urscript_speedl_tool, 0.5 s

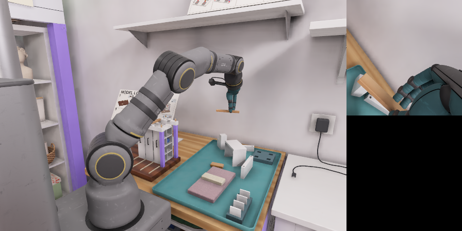R 244 210 875, 0 100 -1, 41 0 91, 11, tips 13 25 105, 20 48 105, 5 49 105. Base. Camera 438, 0 26 97, 100 2 0

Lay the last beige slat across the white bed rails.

speedl(in_tool([0.131, -0.062, -0.002, 0.02, -0.02, -0.72]), a=5)
rq_move(255)
set_thumb([0.000, 0.000, 0.000])
set_index([0.000, 0.000, 0.000])
set_middle([0.000, 0.000, 0.000])
set_base([0.000, 0.000, 0.000])
